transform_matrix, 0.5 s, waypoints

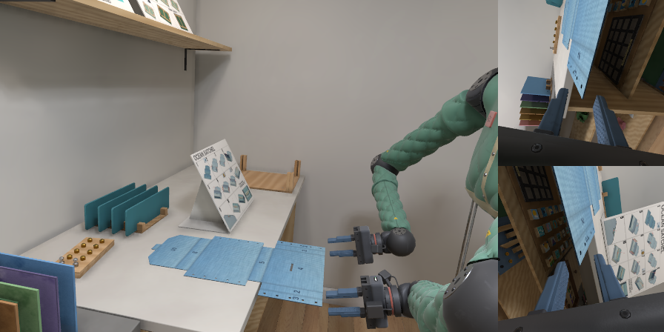R 514 -130 9, 97 -1 -23, 23 0 97, 34. L 515 203 9, 97 0 -23, -23 0 -97, 34. Base. Camera 564 1051 517, 19 -96 -22, -98 -21 5
right matrix: 0.006 0.228 0.974 0.514 1.000 0.000 -0.006 -0.130 -0.002 0.974 -0.228 0.009; gripper: 0.034
left matrix: -0.005 -0.227 0.974 0.515 -1.000 0.004 -0.005 0.203 -0.003 -0.974 -0.227 0.009; gripper: 0.034
base: 0.000 0.000 0.000

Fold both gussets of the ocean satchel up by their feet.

right matrix: 0.006 0.003 1.000 0.550 1.000 -0.004 -0.006 -0.129 0.004 1.000 -0.003 0.001; gripper: 0.024
left matrix: -0.004 -0.008 1.000 0.550 -1.000 0.004 -0.004 0.203 -0.004 -1.000 -0.008 0.001; gripper: 0.024
